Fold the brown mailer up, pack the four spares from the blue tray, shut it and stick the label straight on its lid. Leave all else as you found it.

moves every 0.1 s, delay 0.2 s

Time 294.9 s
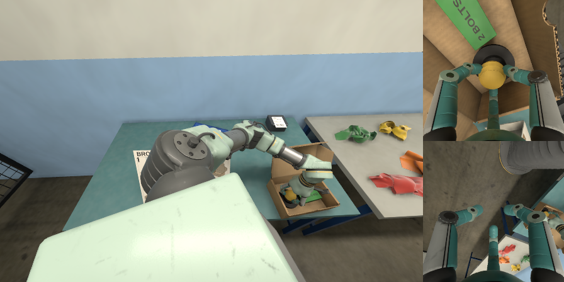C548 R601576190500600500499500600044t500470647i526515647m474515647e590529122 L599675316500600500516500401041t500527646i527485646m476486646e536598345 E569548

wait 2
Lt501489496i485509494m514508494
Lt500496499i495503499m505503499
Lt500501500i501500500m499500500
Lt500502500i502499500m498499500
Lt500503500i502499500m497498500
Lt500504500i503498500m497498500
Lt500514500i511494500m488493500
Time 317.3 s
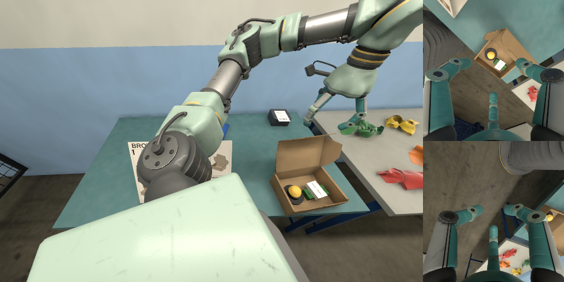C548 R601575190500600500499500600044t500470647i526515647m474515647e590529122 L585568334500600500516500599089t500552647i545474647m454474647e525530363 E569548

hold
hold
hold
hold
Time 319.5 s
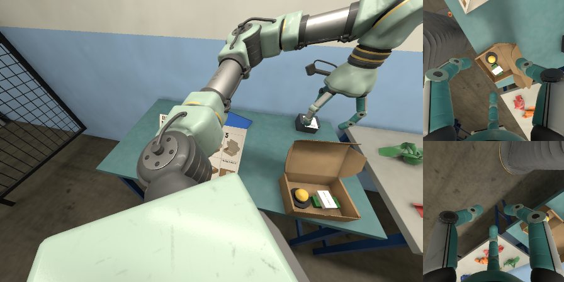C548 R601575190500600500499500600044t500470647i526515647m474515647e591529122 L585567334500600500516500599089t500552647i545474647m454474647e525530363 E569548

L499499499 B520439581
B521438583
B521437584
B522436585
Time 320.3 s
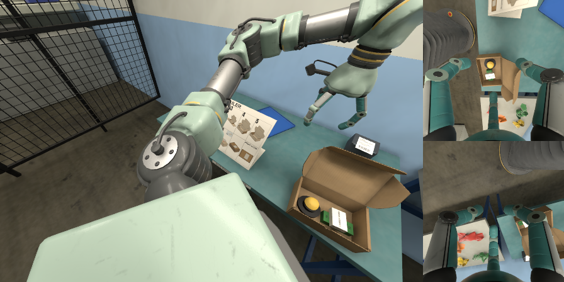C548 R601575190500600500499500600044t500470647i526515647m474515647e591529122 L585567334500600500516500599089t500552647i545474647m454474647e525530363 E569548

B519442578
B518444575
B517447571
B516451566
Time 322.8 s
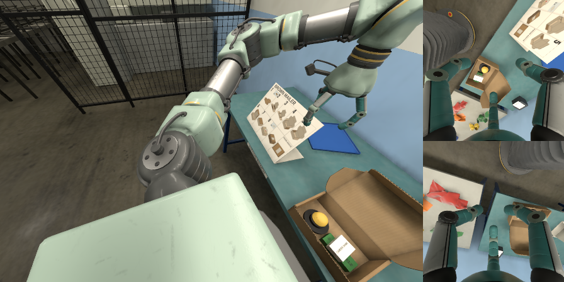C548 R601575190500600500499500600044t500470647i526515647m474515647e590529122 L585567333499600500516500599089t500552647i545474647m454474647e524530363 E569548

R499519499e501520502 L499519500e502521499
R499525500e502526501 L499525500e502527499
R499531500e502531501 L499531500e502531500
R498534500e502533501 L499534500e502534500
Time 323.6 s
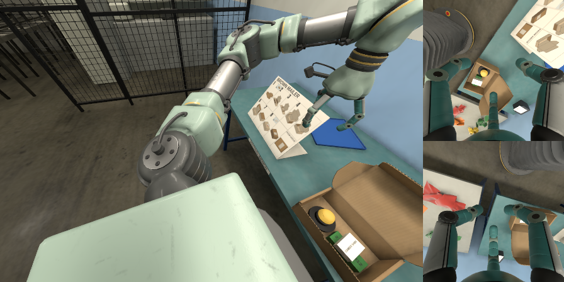C548 R601577190500600500499500600044t500470647i526515647m474515647e590532122 L585569334499600500516500599089t500552647i545474647m454474647e525532363 E569548

R499528500e501530501 L499529500e502530499
R499529500e501530501 L499529500e502530499
R499529500e501530501 L499529500e502531499
R498530500e501531501 L499530500e502532499
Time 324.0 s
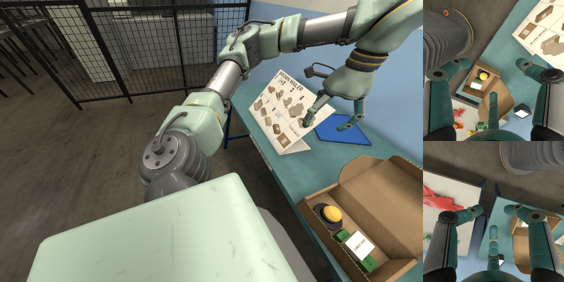C548 R601577190500600500499500600044t500470647i526515647m474515647e590531122 L585569334500600500516500599089t500552647i545474647m454474647e525532363 E569548

R498529500e501531501 L499529500e502531499
R498531500e502532501 L499531500e502532499
R499528500e501530501 L499528499e502530499
R499529499e501531501 L499529499e502531499
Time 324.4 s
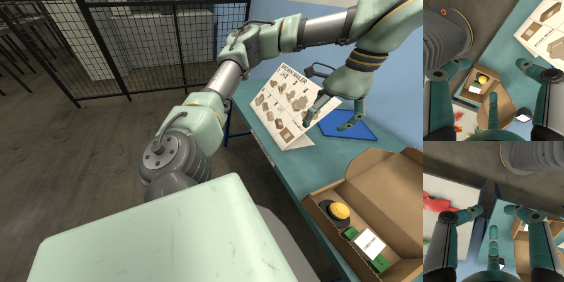C548 R601577190500600500499500600044t500470647i526515647m474515647e590531122 L585569334499600500516500599089t500552647i545474647m454474647e525532363 E569548

R499528499e501530501 L499528499e502531499
R499528500e501530501 L498527500e502530499
R499524500e501528502 L498524500e502527498
R499518500e501522502 L499518500e502521498
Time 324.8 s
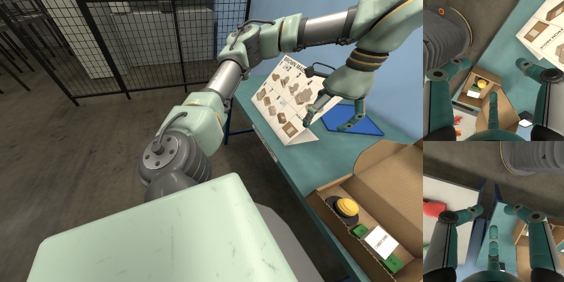C548 R601577190500600500499500600044t500470647i526515647m474515647e590531122 L585569333500600500516500599089t500552647i545474647m454474647e525532363 E569548

R499511500 L499511500
hold
hold
hold
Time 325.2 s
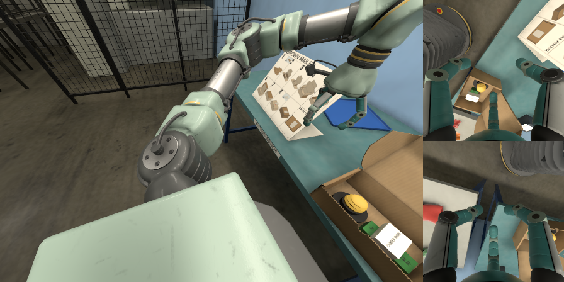C548 R601575190500600500499500600044t500470647i526515647m474515647e590529122 L585567334499600500516500599089t500552647i545474647m454474647e525530363 E569548

hold
hold
E498500
E482500
E455500
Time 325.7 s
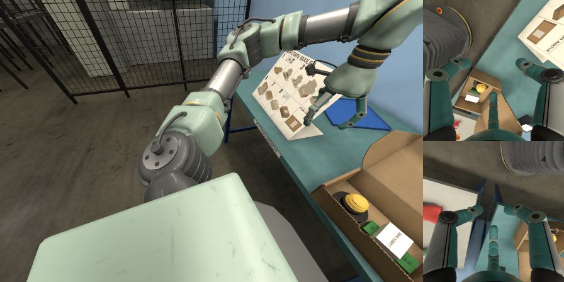C548 R601576190500600500499500600044t500470647i526515647m474515647e591529122 L585568334499600500516500599089t500552647i545474647m454474647e525530363 E569548

E422500
E391500
E367500
E351500
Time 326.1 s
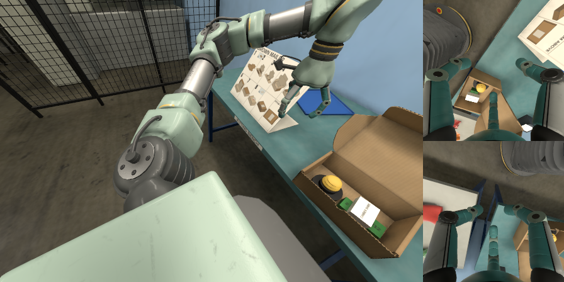C548 R608576218500600500472500596044t500470647i526515647m474515647e616529149 L554568352499600500489500599089t500552647i545474647m454474647e489530364 E554548

E345500
E349500
E363500
E386500
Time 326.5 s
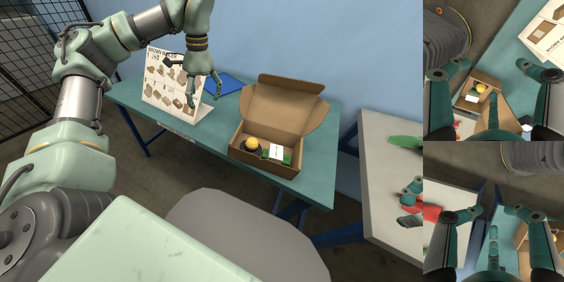C548 R595576284500600500420500560044t500470647i526515647m474515647e642529234 L471568359499600500432500573089t500552647i545474647m454474647e411530329 E517548

E417500
hold
hold
hold
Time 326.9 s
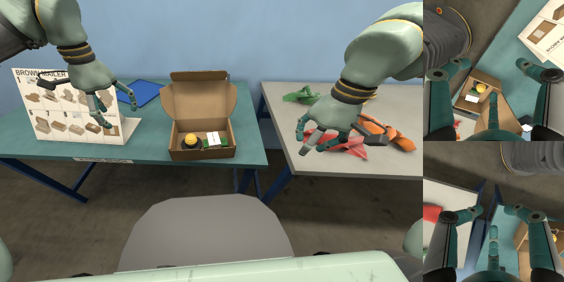C548 R566576317500600500403500523044t500470647i526515647m474515647e629529290 L422568335499600500408500539089t500552647i545474647m454474647e379530284 E493548

hold
hold
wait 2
R491494518504492502500t500496500i504502500m496502500 L504497511504501499500t500496500i496502500m504503500
R482490538507485504500t500487500i511506500m489506500 L507496523508502498500
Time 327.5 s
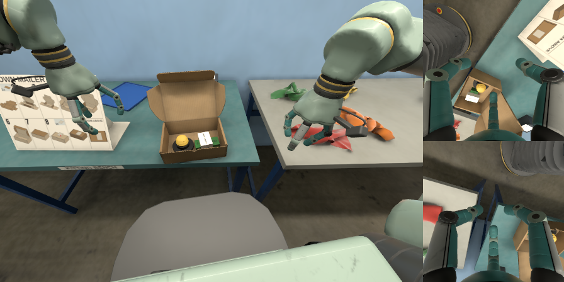C548 R563576318500600500402500521044t500470647i526515647m474515647e628530293 L420568333499600500407500537089t500552647i545474647m454474647e378530281 E492548

R474487555510478505500i511506500m489506500 L509495534512503497500t500496500i496502500m504503500
R471487562512476505500m492505500 L510495538513504496500t500495500i496503500m505502500
R470486564513475505500 L510494539514504496500t500495500i496503500m505502500
R470485564514475505500 L509493539515504496500t500498500i497502500m503501500
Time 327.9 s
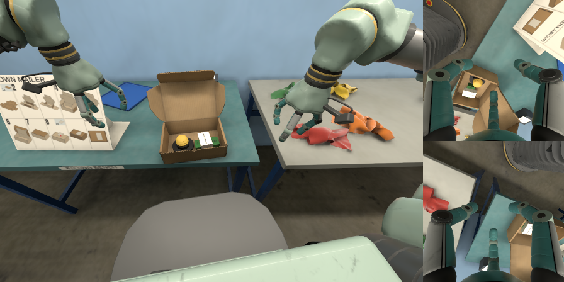C548 R557573332495600507400495502068t500458647i536521647m464521647e622528299 L422567342502600509408498539079t500548647i541476647m459477647e380531284 E492548

R471485563515475504500 L508494539515503496500t500492498i489506498m510506498
R471485564516475503500 L507494540515503497500t500496499i496502499m504502499
R471486564516475502500 L507496540514503497500t500499500i500499500m499500500
R470487565517476502500e470498523 L506496541514504497500t500503501
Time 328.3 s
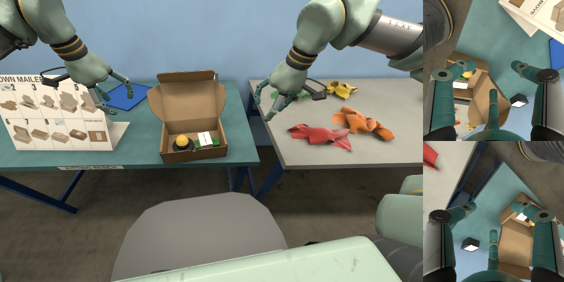C548 R548569353487597519404492474070t500457647i537521647m463522647e615526306 L425565355507597524410496542063t500540646i533481646m467480645e383534288 E492548

R470489565517476501500 L505496541515504497500i503498501
R470490565517477500500 L505496541515503497500
R470491564518477499500 L508496539514503497500i501500500
R468493563518478499500 L513497538513503498500
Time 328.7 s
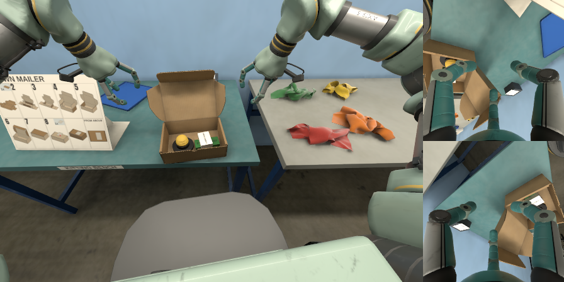C548 R538565374479593531414497449070t500457647i537521647m463522647e605525313 L427563369511592538411492545070t500543647i537478647m462479646e386537292 E492548

R460496556516481499500 L519498534510502498500
R455498546513485499500 L525500529508501499500
R462499530509491499500 L520500519
L513500510
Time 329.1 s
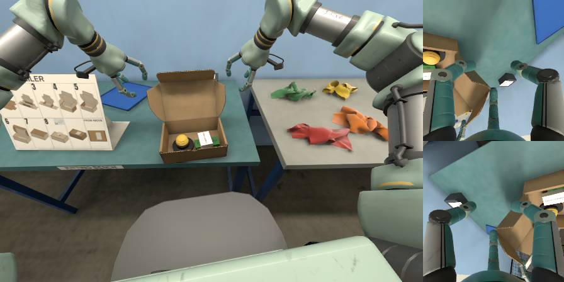C548 R527563392472587540427508432070t500457647i537521647m463522647e593527321 L432563381514587548412489546071t500543647i538478647m462479646e391540296 E492548

R490498505503498500500
hold
hold
hold
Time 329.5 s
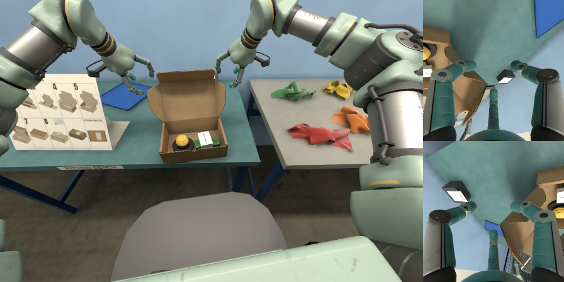C548 R521563397471586543430512429070t500457647i537521647m463522647e588527323 L435563383514586550412488546071t500543647i538478647m462479646e393540298 E492548

hold
hold
hold
L500499499
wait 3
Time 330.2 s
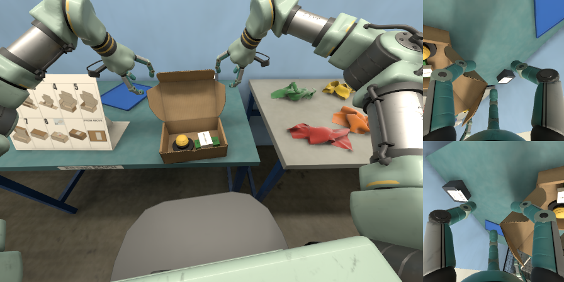C548 R521563397471585543430512429070t500457647i537521647m463522647e588527323 L435563384514586550412488546071t500543647i538478647m462479646e393540299 E492548

R485501500499499499500 L516501507499503500500
R471503500497500499500 L530503513497504501500
R467504496498503499500 L536503510498500500500
R472502491498506500500 L531501503499496499500
R477500489498502499500 L527499497498498500500
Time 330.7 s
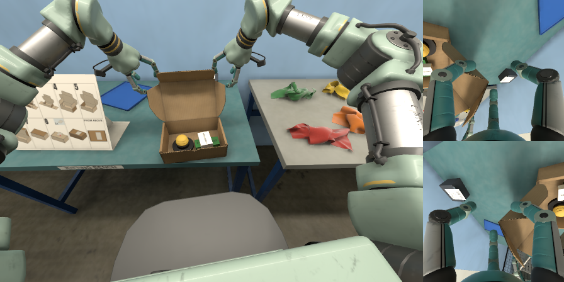C548 R514564397472587541430511429070t500457647i537521647m463522647e582527325 L442564387515587548413489548071t500543647i538479647m462479646e399540302 E492548

R477497489497495496500i500501500 L526498496496505503500
R480498492497490494500 L522498498495510505500
R484499494498487494500 L517499498496513505500i499498500
R491498487502487496500 L512498490501513504500
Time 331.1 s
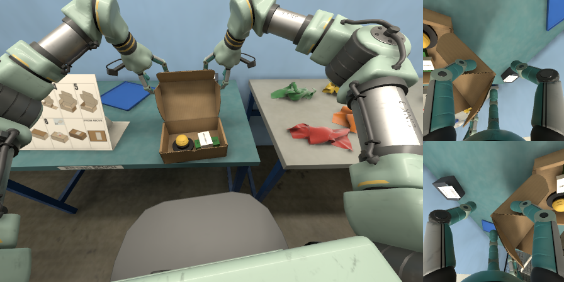C548 R507564394474588539432511428071t500457647i538521647m463522647e576525327 L450564386514588544414489551071t500543647i539480647m462479646e404538305 E492548

R497496477507487500500 L510496478507513502500i498497500
R503494463513489504500i499502500 L508495464514511500500i498496500
R506496453518490508500i499503500 L508496454519510498500
R508500447521490510500 L508500448522509496500i498496500
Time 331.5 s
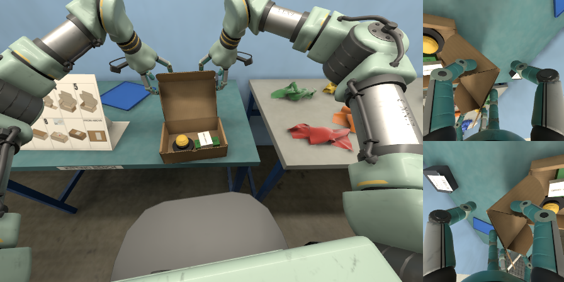C548 R506564389471587539442517420071t500457647i538521647m462520647e580525325 L453564381518587546423483561071t500543647i539480646m462479646e401538303 E492548

R508505446521489511500 L508505446523510496500m501498501
R507510447521486510500m502503500 L508510447523514496500i497496501m502498501
R506515450521483508500e548531480 L508515450523517498500m503497501
R504519452520479504500i498502499m503503500e542528480 L509519453521521502500i497496500
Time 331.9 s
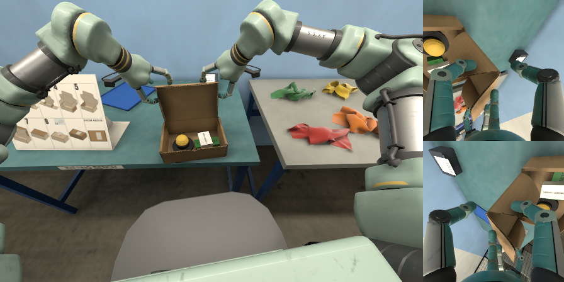C548 R508564374457572554449530419072t500457647i539522647m461520647e599532320 L455564367526573564429470564072t500543647i539479646m460480647e386549294 E492548

R503522455519477500500m503504500 L510523456519522506500m504497500
R502526458518477495500 L511527459516523509500
R501530461517478492500i496500500 L511530462514522512500i496499500m505496500
R501533464517480490500m503504500 L510534466513521515500i496500500
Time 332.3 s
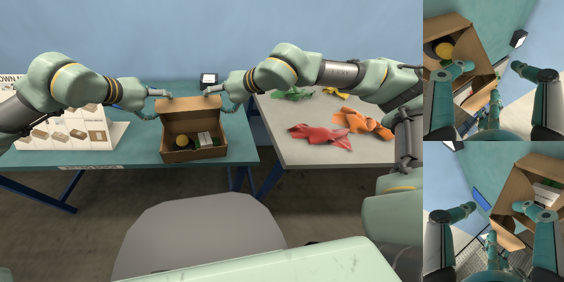C548 R508569360443559557467546418073t500457647i539524646m462521646e611540314 L458570353539559571445453569073t500543647i539475647m461480647e376559283 E492548

R500536468516482488500i496499500 L510536470512519516500i495501499m505495500
R499534474515485488500i496498500 L509535475511515516500i495503499
R499529480513488489500i496498500m502501501 L507531481509511514500
R499520486i496498500m501499501 L505521487506507510500i495503499
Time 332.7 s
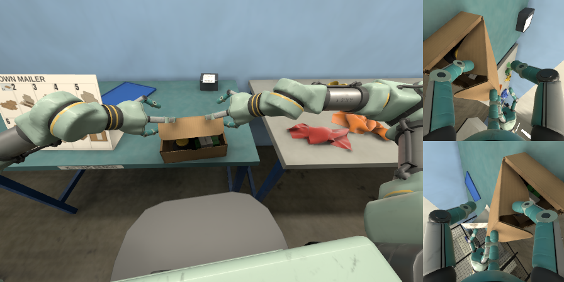C548 R508580350438556555490563423073t500457647i539524646m463524646e615546312 L461580343545556569469437571073t500543647i539475647m462477647e372565277 E492548

R500510492505496496500i496497500 Li494503499m504499500
Ri495497500m501498500 Li494503499m504500500
hold
Rm501499500 Lm503501500
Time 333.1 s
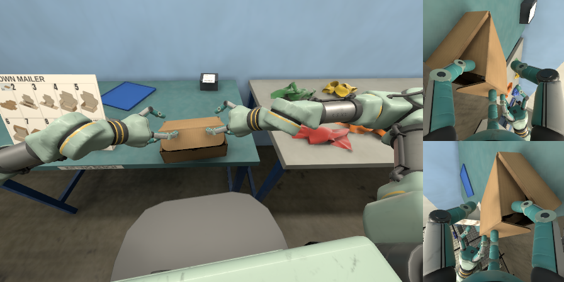C548 R508585346438556555499569428071t500457647i538522647m463523647e615548312 L462585340545556569479431569072t500543647i539477646m463476647e372567275 E492548

Li494502500
R501498500i496499499m501499499 L500499500m503501500
R507495503500500502500e507496493 L495496501501499499500i494502500
R515491506500501504500e517498485 L489491502501498496500i494502500m504501500
R521482510499504509500m500499500 L482483505502495491500
R524475514498508516500 L477475507504491485500
